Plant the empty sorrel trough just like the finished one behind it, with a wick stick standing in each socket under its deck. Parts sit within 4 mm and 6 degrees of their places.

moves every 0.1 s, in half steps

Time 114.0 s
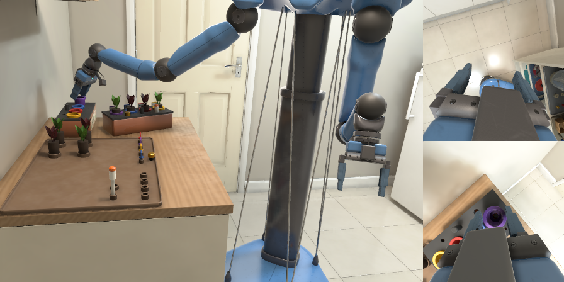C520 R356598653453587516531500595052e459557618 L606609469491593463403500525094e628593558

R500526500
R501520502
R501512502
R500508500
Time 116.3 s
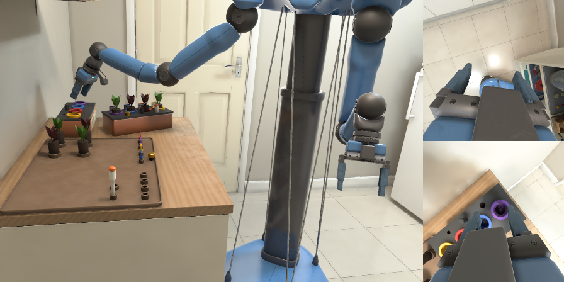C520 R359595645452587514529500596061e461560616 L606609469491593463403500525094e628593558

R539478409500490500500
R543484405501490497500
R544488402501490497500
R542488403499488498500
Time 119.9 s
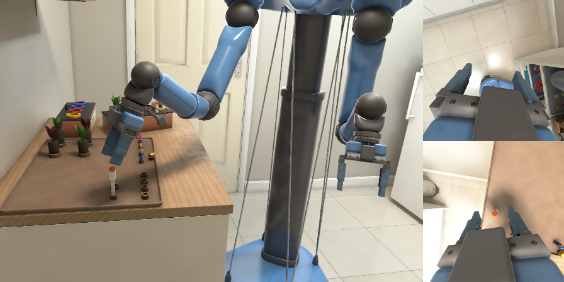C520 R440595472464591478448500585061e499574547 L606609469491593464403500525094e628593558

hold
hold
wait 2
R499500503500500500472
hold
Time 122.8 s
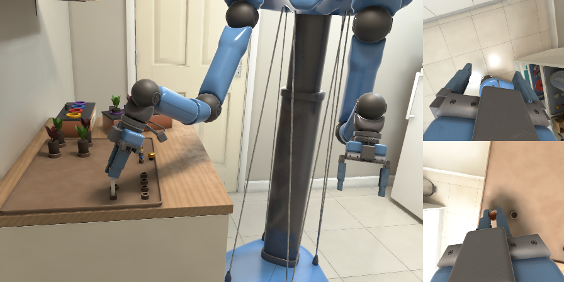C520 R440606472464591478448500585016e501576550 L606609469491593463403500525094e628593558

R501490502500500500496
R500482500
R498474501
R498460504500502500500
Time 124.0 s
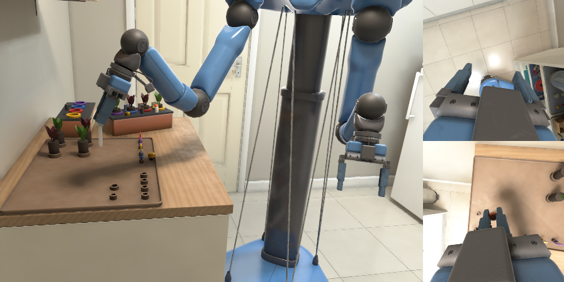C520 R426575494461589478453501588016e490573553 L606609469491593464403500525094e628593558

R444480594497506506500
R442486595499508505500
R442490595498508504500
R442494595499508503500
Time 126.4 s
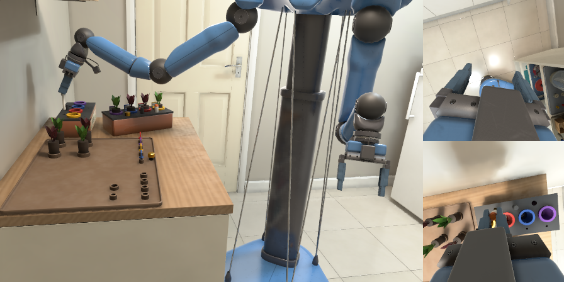C520 R356584610459591492480500598016e455556605 L606609469491593463403500525094e628593558

hold
hold
hold
hold
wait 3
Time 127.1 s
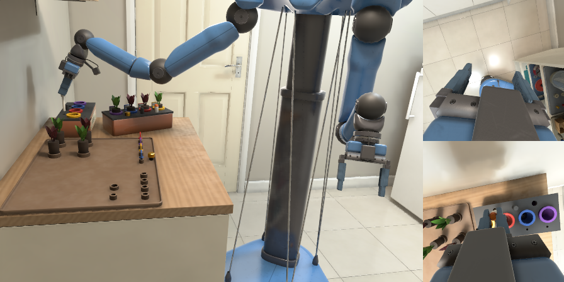C520 R356585610459591492480500598016e455556605 L606609469491593463403500525094e628593558

R499502498
R500506496
R500508496
R499510498
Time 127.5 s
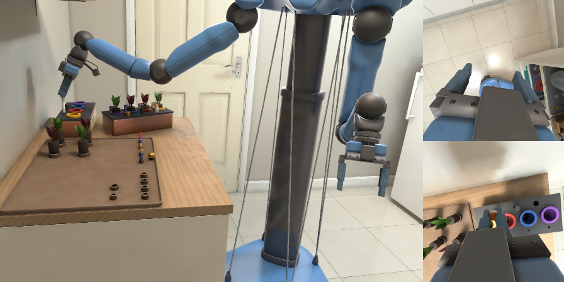C520 R356586609459591492480500598016e456557604 L606609469491593463403500525094e628593558

R499510498
R500508500
R500508500
R500508500
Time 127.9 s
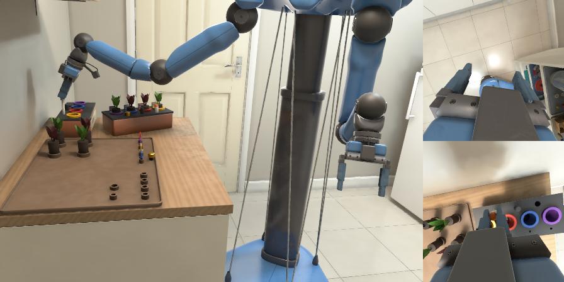C520 R356588609459591492480500598016e456557604 L606609469491593463403500525094e628593558

R500510500
R501508502
hold
R500500500
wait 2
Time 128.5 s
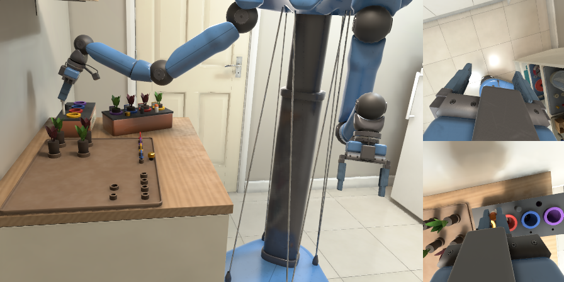C520 R356590609459591492480500598016e456557604 L606609469491593463403500525094e628593558

hold
R500508500
R500518500
R502530499
R502538499
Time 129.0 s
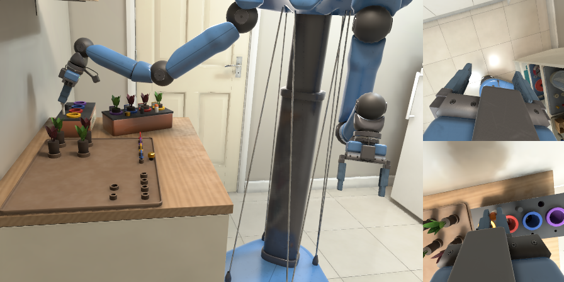C520 R356594609459591492480500598016e457558604 L606609469491593463403500525094e628593558

R500538500
R500532500
R501526502
R501518502
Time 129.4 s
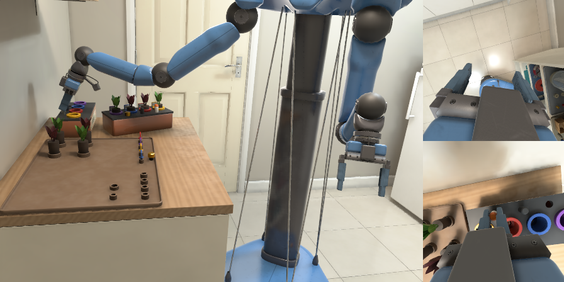C520 R356601609459591492480500598016e458560604 L606609469491593463403500525094e628593558

R500510500
R500506500
hold
hold
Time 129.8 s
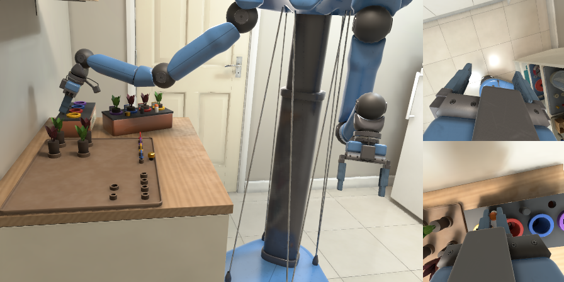C520 R356603609459591492480500598016e458560604 L606609469491593463403500525094e628593558

hold
hold
hold
R500500500500500500521
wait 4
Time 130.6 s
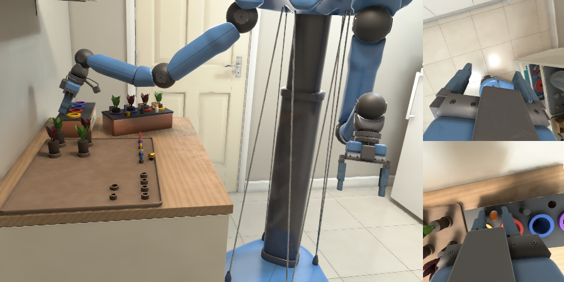C520 R356603609459591492480500598037e458560604 L606609469491593463403500525094e628593558

hold
R500492500
R500484500
R500472500
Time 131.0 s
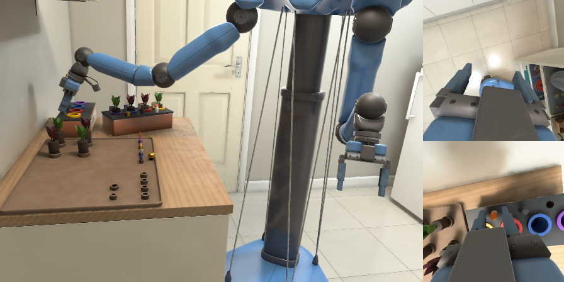C520 R356601609459591492480500598037e458560604 L606609469491593463403500525094e628593558

R502460499
R512454493
R528454481
R550464466499500503500
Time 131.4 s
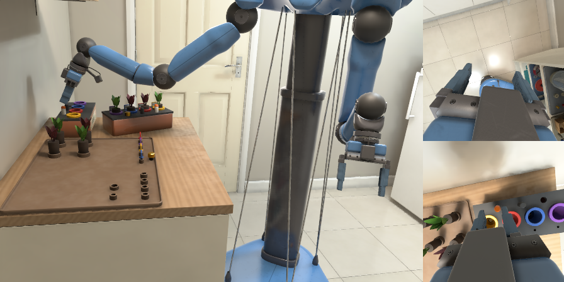C520 R360591606459591492480500598037e459561603 L606609469491593463403500525094e628593558

R571478451499502503500
R585492440
R589498438
R591500437499500503500
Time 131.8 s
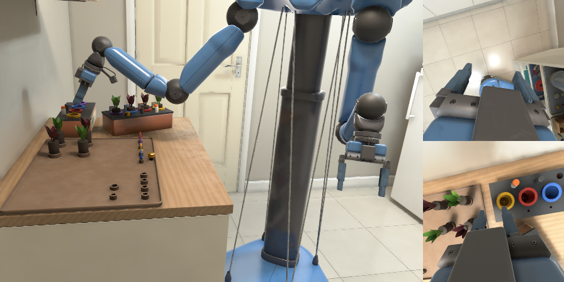C520 R378589594457590492481499598037e471574597 L606609469491593464403500525094e628593558

R591502437
R590506440498502501500
R589508438498502501500
R591510437499502503500
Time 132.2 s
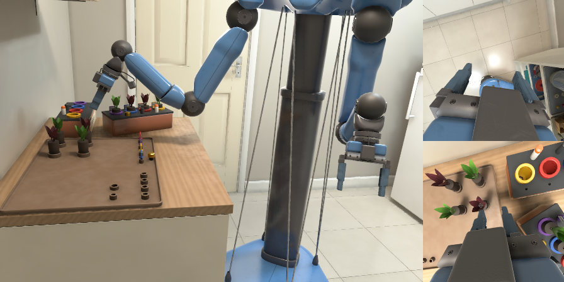C520 R398590581455589492483500598037e487584592 L606609469491593463403500525094e628593558

R589514438
R589518438
R589520438498500501500
R587522439499502503500
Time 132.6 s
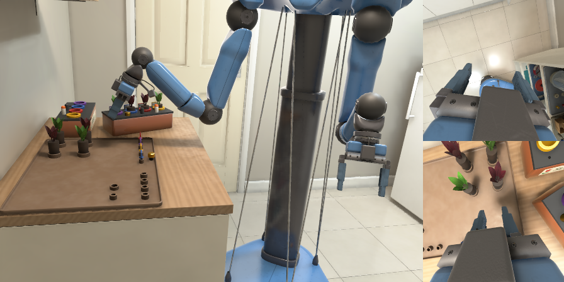C520 R418594567453588492484500599037e504590589 L606609469491593463403500525094e628593558

R587526439499502503500
R586528442
R586530442498500501500
R584530441499500503500
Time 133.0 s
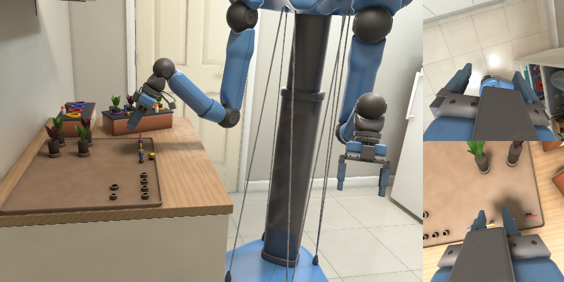C520 R437600554451587493485500599037e521593592 L606609469491593463403500525094e628593558

R582532442
R573536450498502501500
R556538462
R538536473
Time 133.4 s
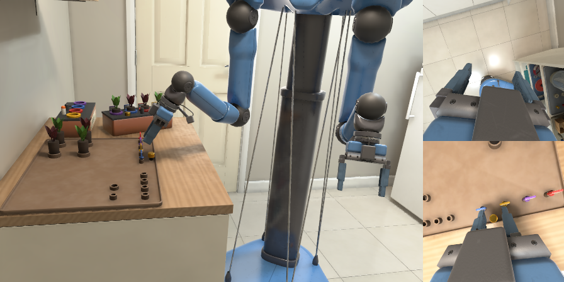C520 R452608545450586493486500599037e531593598 L606609469491593463403500525094e628593558

R520528486
R507518496
hold
R500502500
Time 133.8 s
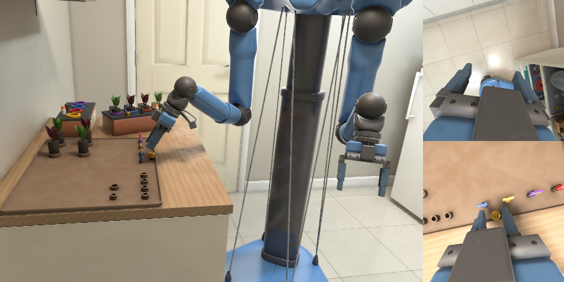C520 R454611544450587493486500599037e533593600 L606609469491593463403500525094e628593558

hold
hold
hold
R500508500
R501518502
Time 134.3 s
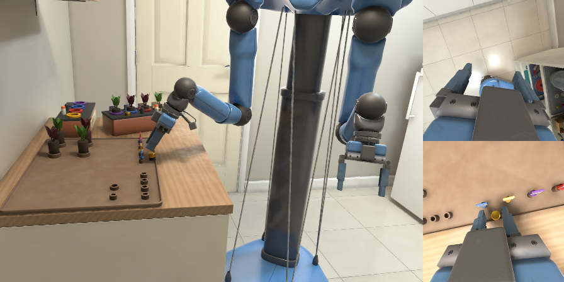C520 R454612544450587493485500599037e533593601 L606609469491593463403500525094e628593558

R501526502
R501530502
R498524501
R498516501
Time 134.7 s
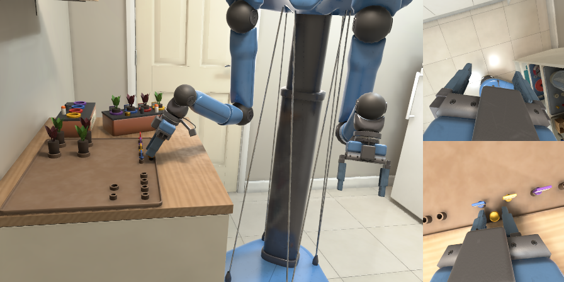C520 R454617544451587493485500599037e535593602 L606609469491593463403500525094e628593558

hold
hold
hold
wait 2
R500500500500498500477
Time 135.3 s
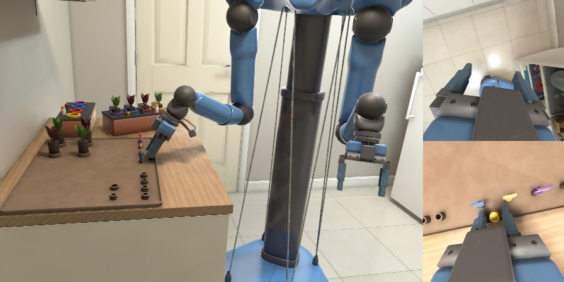C520 R453618544451587493485500599037e535593603 L606609469491593463403500525094e628593558

hold
hold
hold
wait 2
R500498500
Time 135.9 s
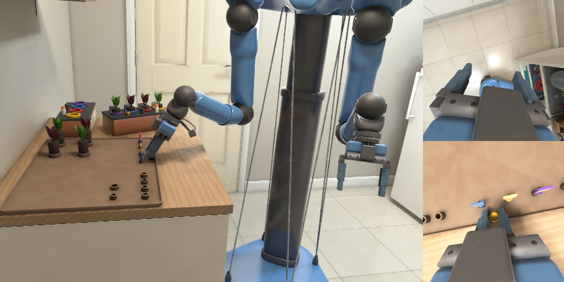C520 R453618544451587492485500599023e536593603 L606609469491593463403500525094e628593558

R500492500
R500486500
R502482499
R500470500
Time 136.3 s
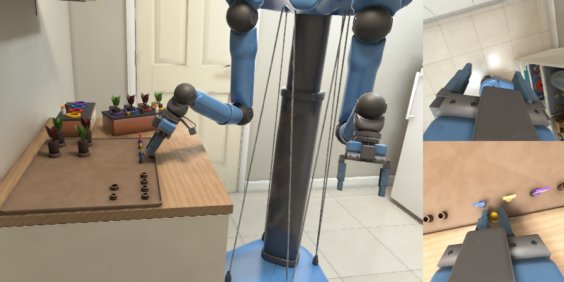C520 R454616544451587492485500599023e535593602 L606609469491593463403500525094e628593558

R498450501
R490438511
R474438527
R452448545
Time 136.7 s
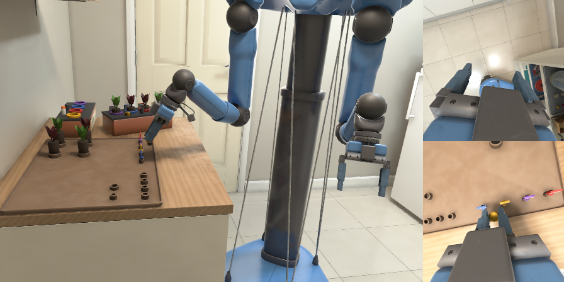C520 R451604547451587492484500599023e531593598 L606609469491593463403500525094e628593558

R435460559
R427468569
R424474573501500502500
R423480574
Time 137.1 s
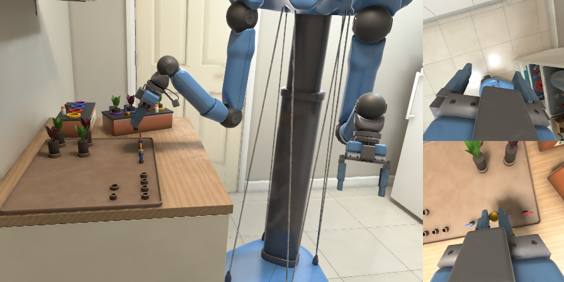C520 R435596561451587492484500599023e522593593 L606609469491593463403500525094e628593558

R423480574501498502500
R422480572
R422482572
R423484574
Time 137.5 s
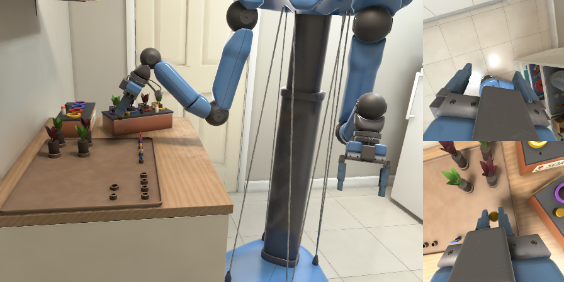C520 R418592577450586491483500599023e509591592 L606609469491593464403500525094e628593558

R423486574
R424488573500498500500
R423490574
R422492572
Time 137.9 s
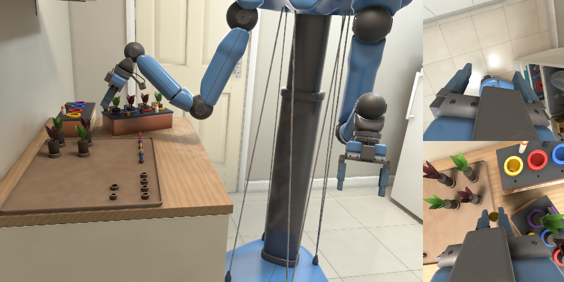C520 R400590593451587490482501598023e493587596 L606609469491593464403500525094e628593558

R422494572
R423496574501498502500
R423498574
R422500572
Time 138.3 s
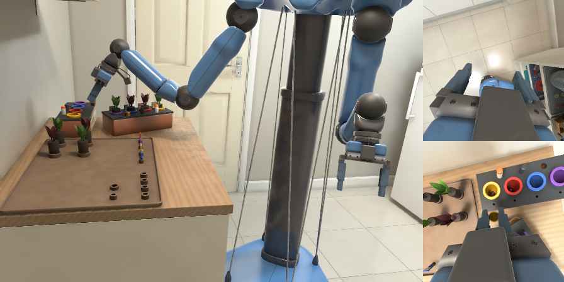C520 R383589609451586490481500598023e480579603 L606609469491593464403500525094e628593558

R420502573
R422504572
R422504572
R423506571500498500500
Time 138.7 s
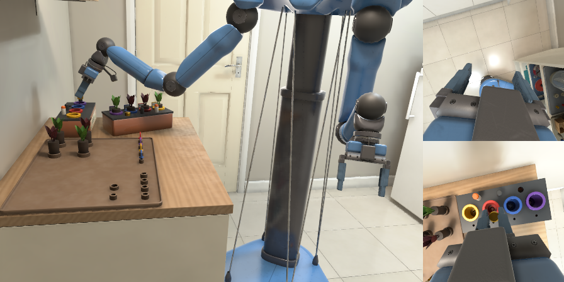C520 R365590625451586490481500598023e466567612 L606609469491593463403500525094e628593558

R423508571
R432514561
R445520549
R463524531503500501500
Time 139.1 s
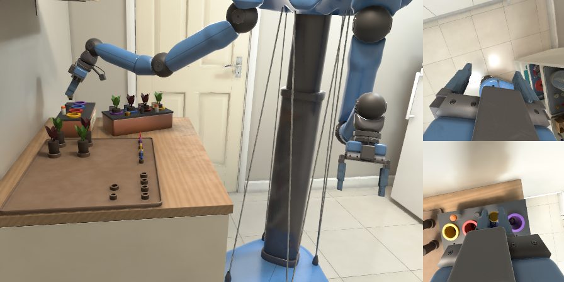C520 R350593639451587489480501598023e455550620 L606609469491593463403500525094e628593558

R481522516
R492518502
hold
hold
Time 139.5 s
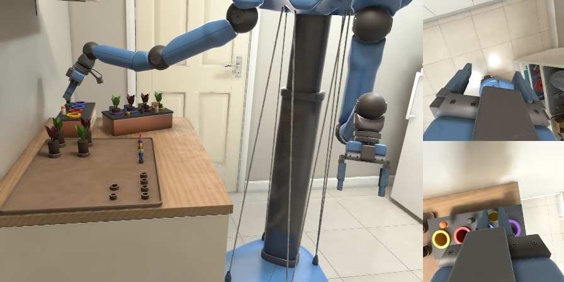C520 R348596641451587490480500598023e452545621 L606609469491593463403500525094e628593558

hold
hold
hold
R503504501
R504510502
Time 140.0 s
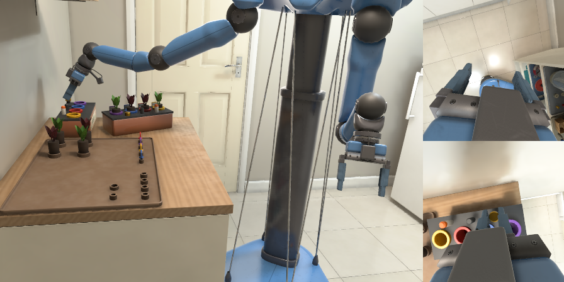C520 R348597641451587490480500598023e452546621 L606609469491593463403500525094e628593558

R501516502
R500520500
R500518500
R500512500
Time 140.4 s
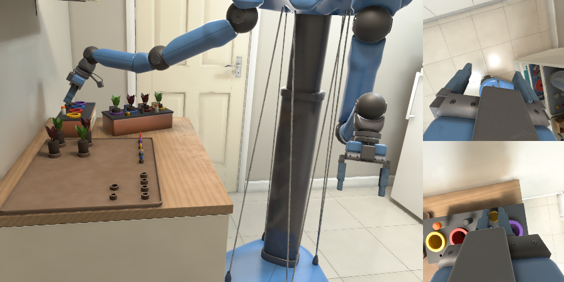C520 R348601641451587490480500598023e452546621 L606609469491593463403500525094e628593558

hold
hold
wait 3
R502512499
R502520499
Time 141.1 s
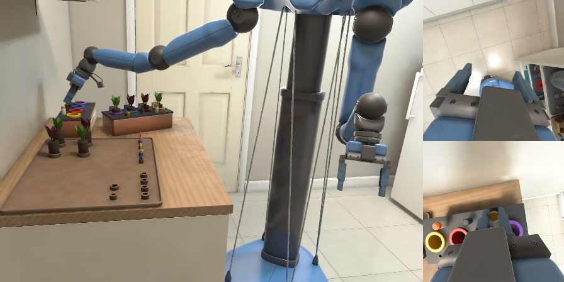C520 R348601641450586490480499598023e452546621 L606609469491593464403500525094e628593558

R502530499
R500538500
R502546499
R502552499
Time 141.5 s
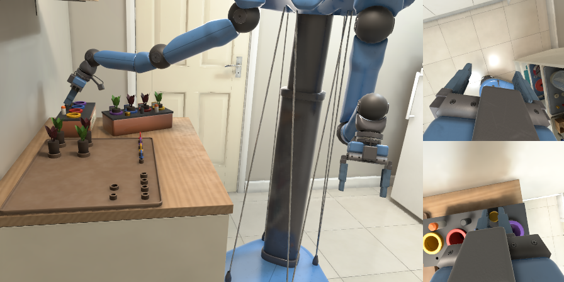C520 R348603641449585490480499598023e452545621 L607609469491593464403500525094e628593558

R502546499
R502538499
R502520499
R502504499
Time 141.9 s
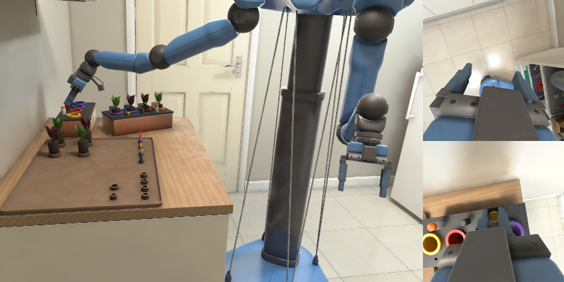C520 R348604641450586490480499598023e452545621 L606609469491593464403500525094e628593558

R501500497
hold
R502500499
hold
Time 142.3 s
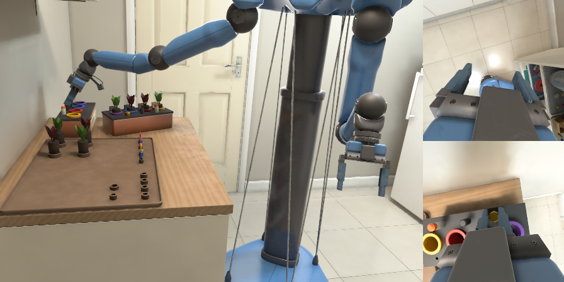C520 R348604641451587490480500598023e452546621 L606609469491593463403500525094e628593558

hold
hold
hold
R500500500500500500518
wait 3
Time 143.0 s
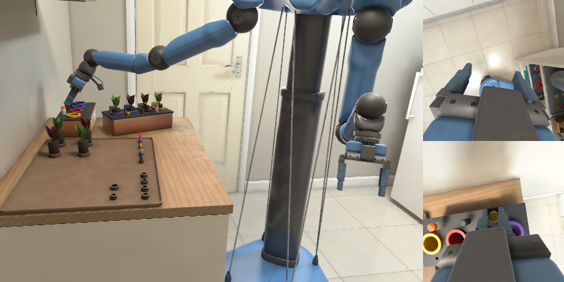C520 R348604641451587490480500598025e452546621 L606609469491593463403500525094e628593558

hold
hold
R500496500
R500490500
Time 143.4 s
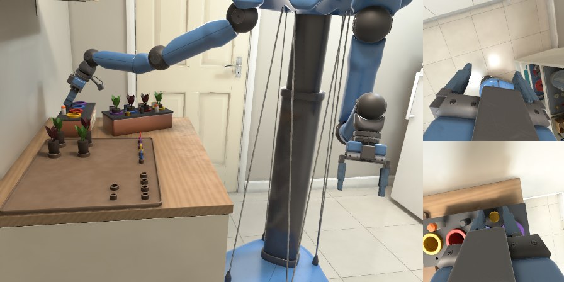C520 R348603641451587490480500598041e452546621 L606609469491593463403500525094e628593558

R500484500
R500480500
R508472493
R520460483
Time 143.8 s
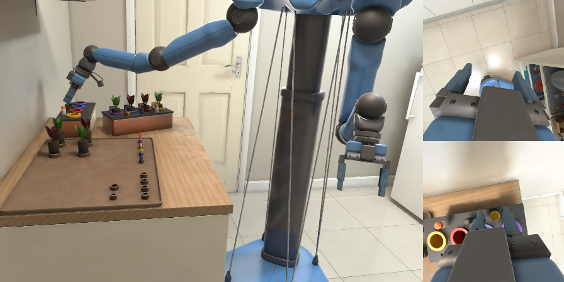C520 R349599641451587490480500598041e453547621 L606609469491593463403500525094e628593558

R540454469
R559458454499500498500
R572464441
R577470438
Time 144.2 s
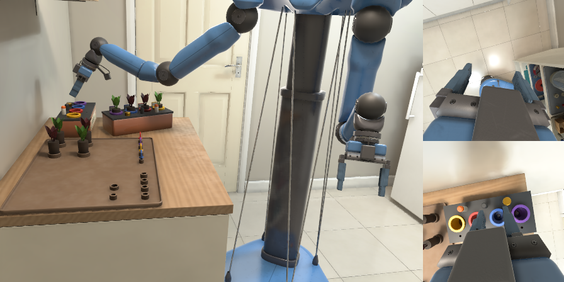C520 R358591633451587490480500598041e462562615 L606609469491593463403500525094e628593558

R579474437501500497500
R579476437
R578478435500498496500
R579484437
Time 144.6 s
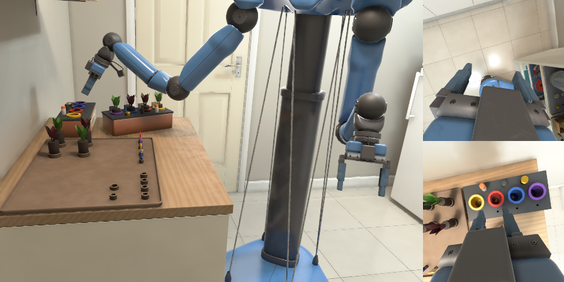C520 R378584618453588491480499598041e473574608 L606609469491593463403500525094e628593558

R580490434
R580496434500500496500
R580504434
R580510434500500500500
